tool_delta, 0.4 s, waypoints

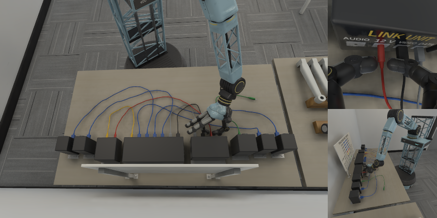R 168 941 242, -30 70 -64, -95 -31 11, 13, tips 0 -19 158, 30 120 161, 0 17 160, -30 118 163. Base. Camera 976, -7 92 38, 100 7 0

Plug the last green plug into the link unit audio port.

R497501494500500500504t500498500i500505495m500502501r500506495 B500500500
